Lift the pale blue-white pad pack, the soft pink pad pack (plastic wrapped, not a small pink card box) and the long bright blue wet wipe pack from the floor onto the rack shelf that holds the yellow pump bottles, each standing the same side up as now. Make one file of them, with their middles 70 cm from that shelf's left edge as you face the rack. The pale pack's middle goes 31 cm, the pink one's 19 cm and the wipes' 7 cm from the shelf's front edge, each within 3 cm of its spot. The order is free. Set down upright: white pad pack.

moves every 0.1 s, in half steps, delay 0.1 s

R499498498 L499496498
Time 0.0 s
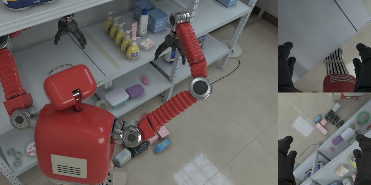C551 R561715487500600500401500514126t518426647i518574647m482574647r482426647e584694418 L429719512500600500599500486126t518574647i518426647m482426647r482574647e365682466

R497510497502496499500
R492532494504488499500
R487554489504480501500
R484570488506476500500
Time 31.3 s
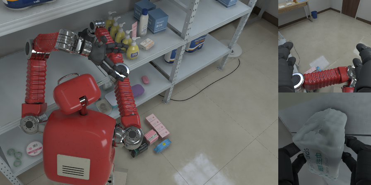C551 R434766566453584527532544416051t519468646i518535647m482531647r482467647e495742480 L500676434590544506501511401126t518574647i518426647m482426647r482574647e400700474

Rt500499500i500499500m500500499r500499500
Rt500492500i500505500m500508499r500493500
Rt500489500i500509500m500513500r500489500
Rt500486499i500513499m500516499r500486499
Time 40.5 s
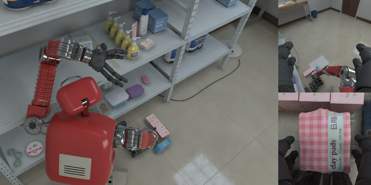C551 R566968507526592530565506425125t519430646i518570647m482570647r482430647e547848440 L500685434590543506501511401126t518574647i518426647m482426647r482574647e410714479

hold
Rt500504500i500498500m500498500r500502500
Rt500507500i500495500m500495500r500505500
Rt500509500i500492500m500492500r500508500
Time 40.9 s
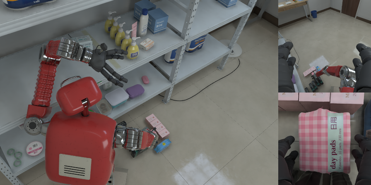C551 R566968507526592530565506425123t519431646i518570647m482569647r482430647e547848440 L500685434590543506501511401126t518574647i518426647m482426647r482574647e410714479

Rt500510500i500490500m500491500r500510500
Rt500508500i500490500m500490500r500511500
Rt500506500i500490500m500489500r500511500
Rt500505500i500489500m500489500r500511500
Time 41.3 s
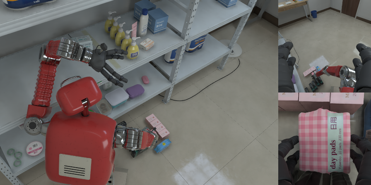C551 R566968507526592530565506425099t519443646i518559647m482559647r482442647e547848440 L500685434590543506501511401126t518574647i518426647m482426647r482574647e410714479

Rt500505500i500489500m500489500r500511500
Rt500506500i500489500m500489500r500511500
Rt500507500i500488500m500488500r500512500
Rt500509500r500505500
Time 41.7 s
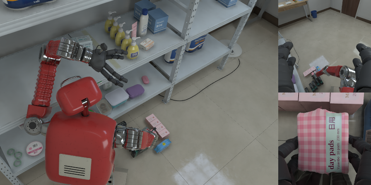C551 R566968507526592530565506425082t519449646i518547647m482547647r482453647e547848440 L500685434590543506501511401126t518574647i518426647m482426647r482574647e410714479

Rt500510500i500495500m500495500r500505500
Rt500510501i500495500m500495500r500500499
Rt500497500
Rm500496500
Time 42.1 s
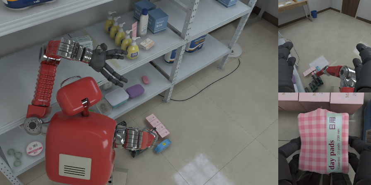C551 R566968507526592530565506425071t519456647i518543647m482544647r482455647e547848440 L500685434590543506501511401126t518574647i518426647m482426647r482574647e410714479

Rr500501501
Rt500501500m500495500
Rr500501500
Rr500501500
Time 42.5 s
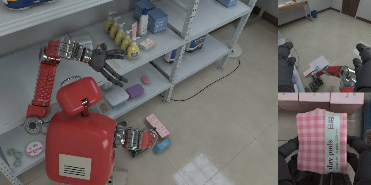C551 R566968507526592530565506425077t519450646i518543647m482543647r482452647e547848440 L500685434590543506501511401126t518574647i518426647m482426647r482574647e410714479

Rr500500499
Rr500501500
Rr500501500
Ri500500499
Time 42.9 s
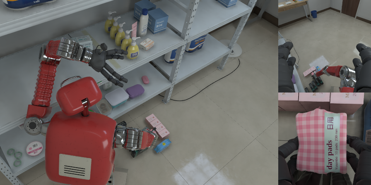C551 R566968507526592530565506425077t519450646i518542647m482543647r482450646e547848440 L500685434590543506501511401126t518574647i518426647m482426647r482574647e410714479

hold
hold
Rt500506500i500494500m500495499r500506501
Rt500510500i500488499m500490498r500512500
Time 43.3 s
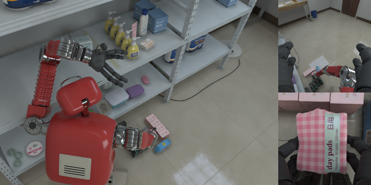C551 R566968507526592530565506425078t519450646i518544646m482542647r482450646e547848440 L500685434590543506501511401126t518574647i518426647m482426647r482574647e410714479

Rt500513500i500484499m500485498r500516500
R500492500t500512499i500485498m500485498r500515499
R501474502t500512499i500485498m500485498r500514499
R501452502500498500500t500512499i500485498m500485498r500514499
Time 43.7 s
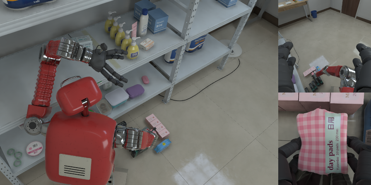C551 R566967507526592530565506425064t519457646i518537646m482537646r482458647e547848440 L500685434590543506501511401126t518574647i518426647m482426647r482574647e410714479

R502430501t500511499i500485498m500485498r500514499
R500416500501496502500t500511499i500485497m500485497r500514498
R501400502501494504500t500509499i500487498m500488498r500512498
R501390502501494504500t500507500i500491499m500491499r500509499
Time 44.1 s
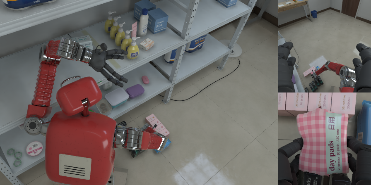C551 R566955508525592531567507426054t519462646i518533646m482532646r482462646e563842433 L500685434590543506501511401126t518574647i518426647m482426647r482574647e410714479

R501384504502492506500t500505500i500493499m500493499r500506500
R500382506502490506500t500504500i500494499m500495499r500504500
R500384506502488508500i500495499m500495499r500504500
R498384507502488508500t500504500m500495500r500503500e558434483
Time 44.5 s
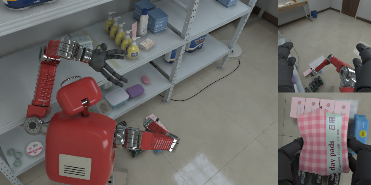C551 R566931508521592533571510430056t519462647i518534647m482533647r482461647e580831426 L500685434590543506501511401126t518574647i518426647m482426647r482574647e410714479

R499384504502488508500t500503500i500495500m500495500
R497386505501488510500t500505499i500493499m500493499r500506499
R497384505501486512500t500508499i500488498m500488498r500510499
R495384505503486512500t500511498i500484497m500485497r500514498
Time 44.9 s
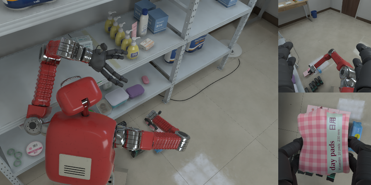C551 R565908509512592536576515436060t519461647i518536647m482536647r482460647e591817422 L500685434590543506501511401126t518574647i518426647m482426647r482574647e410714479

R495384504503486512500t500509499r500512499
R494382502503486512500t500506499i500490498m500490498r500508499
R494384500503486512500i500493499m500493499r500506500
R492382500504484513500t500504500i500494499m500495499r500504500
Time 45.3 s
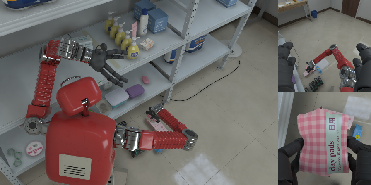C551 R564884510501592539580522445054t518463646i518533647m482532646r482463646e598805417 L500685434590543506501511401126t518574647i518426647m482426647r482574647e410714479

R489386499502486514500t500503500i500495500m500496500r500504500
R487388498502486514500r500504500
R487384498504486515500i500495499m500495499r500504499e513450482
R486386494504488515500e511454480
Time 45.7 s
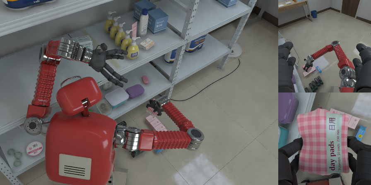C551 R561860510488591540583531454058t518461647i518536647m482535647r482460647e602794412 L500685434590543506501511401126t518574647i518426647m482426647r482574647e410714479

R483384492502488516500t500505499i500492498m500492498r500506499e507460488
R479388491502488516500t500507499i500488498m500489498r500509499
R477388492502488516500t500508499i500487498m500488498r500511499
R474388491502490516500
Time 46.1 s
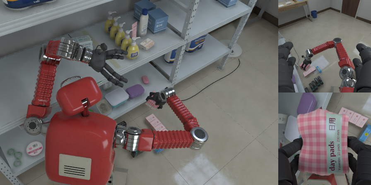C551 R557837509475588541583541462058t518461647i518535647m482534647r482460646e603785408 L500685434590543506501511401126t518574647i518426647m482426647r482574647e410714479

R471388492502490516500t500506500i500491499m500491499r500508500
R469390492502492516500t500505500i500493499m500494499r500505500
R464392491502494514500t500504500i500494499r500504500
R459394493503494512500t500504499i500494499m500495499r500504499
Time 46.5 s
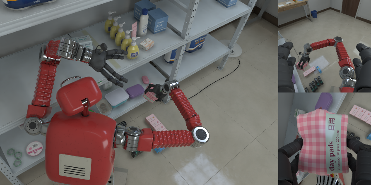C551 R551814507463583541580551469056t518462647i518534647m482533647r482461647e604782409 L500685434590543506501511401126t518574647i518426647m482426647r482574647e410714479

R453394495503494512500t500504499i500495499m500495499r500504499
R449398496501496512500e493492548
R444402499t500507500i500490499m500491499r500508500e488490562
R438404501502500506500t500509499i500486498m500487498r500512499e483488571
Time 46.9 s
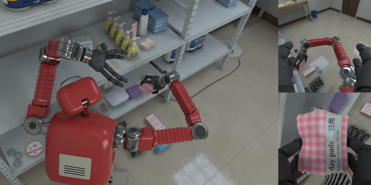C551 R541792506454579541577558473059t518461647i518536647m482535647r482460646e603781417 L500685434590543506501511401126t518574647i518426647m482426647r482574647e410714479

R431408505503502503500t500510499i500485498m500486498r500513499e476484582
R426412509502504501500t500507499i500489498m500490498r500509499e468476590
R416420513499508498500t500505499i500492498m500493499r500506499e457462598
R412426519498510494500t500504499i500494498m500494499r500504499
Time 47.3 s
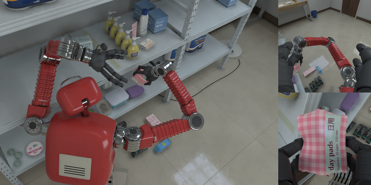C551 R527773507453578542575560472054t518463647i518533647m482532647r482463647e598777434 L500685434590543506501511401126t518574647i518426647m482426647r482574647e410714479

R409438524499512490500t500504500i500494499m500495499r500504500
R404446528498514486500t500504500i500494499m500495499r500504500
R401452531498516484500t500504500i500495500m500495500r500504500
R395458534497518482500i500493499m500494499e402418580
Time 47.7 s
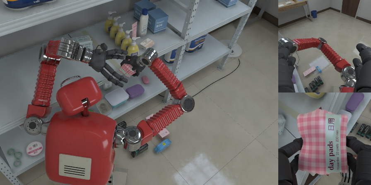C551 R505759513464582544576553463058t518461647i518535647m482534647r482460647e579761461 L500685434590543506501511401126t518574647i518426647m482426647r482574647e410714479

R396468536496518480500t500507499i500490498m500491498r500508499e399406560
R393474539496520478500t500508499i500488498m500489498r500510499e392396543 Le498500501
R395480540495522476500m500489498e381402534
R394490545493522475500i500490499m500491499r500508500e362422535
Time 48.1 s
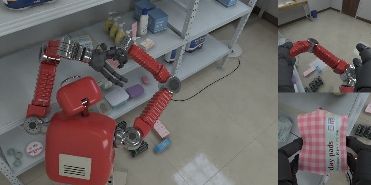C551 R484753521484588545578539451056t518462647i518534647m482534647r482461647e555741471 L500685434590543506501511401126t518574647i518426647m482426647r482574647e410714479

R395500547491522476500t500505499i500493499m500493499r500506499e350436528
R392506545491524477500t500504499i500494499m500494499r500504499e342444516
R402516543492524479500i500494499m500495499e346468509 L499498496
R410528542492522479500t500503500i500495499r500503500
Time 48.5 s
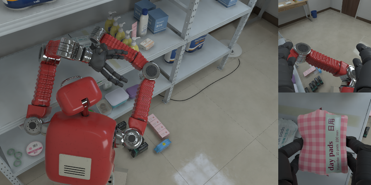C551 R465754530504592539574524437057t518462646i518535647m482534647r482461646e531731475 L500685434590543506501511401126t518574647i518426647m482426647r482574647e410714479

R421540537493520481500t500505500i500493499r500505500
R434546531494516485500t500507500i500490499m500491499r500508500
R456548521495512489500t500510499i500486498m500487498r500513499
R471548515498508492500
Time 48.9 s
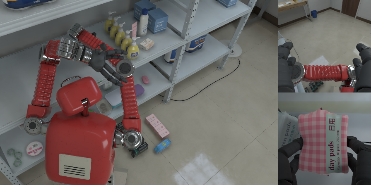C551 R449761538522592532566510426058t518461647i518535647m482535647r482460647e501732476 L500685434590543506501511401126t518574647i518426647m482426647r482574647e410714479

R483538507t500507499i500490498m500490498r500509499
R492530502500500500500t500505500i500493499m500493499r500505500
R498518499t500504500i500494499m500494499r500504500
R499504498500500500500t500503499i500495499m500495499r500503499
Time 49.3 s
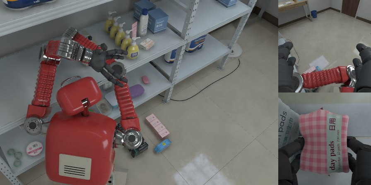C551 R444771540527592529564506423055t518463647i518533647m482533647r482462647e493737477 L500685434590543506501511401126t518574647i518426647m482426647r482574647e410714479

Rt500503499m500496499
Ri500495499
Rt500505500i500493499m500493499r500506500
Rt500508499i500489498m500489498r500509499
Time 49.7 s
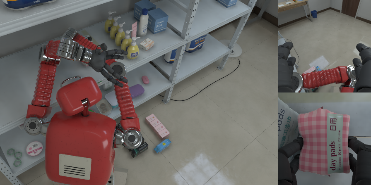C551 R444771540527592529563506423059t518461646i518535647m482535647r482460646e493737477 L500685434590543506501511401126t518574647i518426647m482426647r482574647e410714479

Rt500509499i500486498m500487498r500511499
Ri500488498m500489498
Rt500506500i500491499m500492499r500507500
Rt500504500i500494499m500494499r500505500
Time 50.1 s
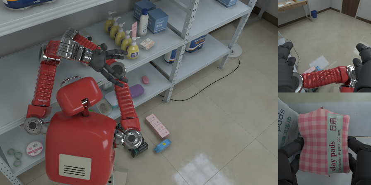C551 R444771540527592529563506423054t518463646i518533647m482532646r482462646e494737477 L500685434590543506501511401126t518574647i518426647m482426647r482574647e410714479

Rt500503500i500495499m500495499r500504500
Ri500495499m500496500r500503500
Rt500503500
Ri500494500
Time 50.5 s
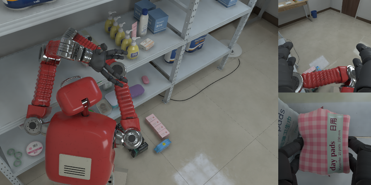C551 R444771540527592529563506423057t518462647i518535647m482534647r482461646e494737477 L500685434590543506501511401126t518574647i518426647m482426647r482574647e410714479

Rt500505500i500493499m500493499r500505500
Rt500507500i500490499m500491499r500507500
Rt500507499i500489498m500490498r500508499
Ri500490498
